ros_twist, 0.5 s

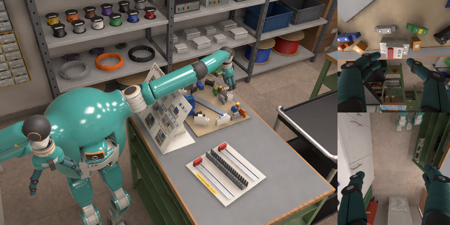R 377 -225 385, 0 0 -100, 0 100 0, 126, tips 0 -75 146, 12 74 147, -12 74 147. L 49 872 108, 7 24 -97, -97 25 -1, 56, tips 0 37 145, 12 -36 146, -12 -36 146. Base. Camera 1054 -276 1215, -60 43 -67, 56 83 2

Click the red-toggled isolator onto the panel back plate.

right_twist: {linear: {x: 0.000, y: 0.000, z: 0.000}, angular: {x: 0.00, y: 0.00, z: 0.00}}
right_gripper: {position: 0.126}
right_thumb: {thumb_x: 0.000, thumb_y: 0.000, thumb_z: 0.000}
right_index: {index_x: 0.000, index_y: 0.000, index_z: 0.000}
right_middle: {middle_x: 0.000, middle_y: 0.000, middle_z: 0.000}
left_twist: {linear: {x: 0.001, y: 0.000, z: -0.058}, angular: {x: 0.01, y: 0.01, z: 0.00}}
left_gripper: {position: 0.057}
left_thumb: {thumb_x: 0.000, thumb_y: 0.000, thumb_z: 0.000}
left_index: {index_x: 0.000, index_y: 0.000, index_z: 0.000}
left_middle: {middle_x: 0.000, middle_y: 0.000, middle_z: 0.000}
cmd_vel: {linear: {x: 0.000, y: 0.000}, angular: {z: 0.000}}
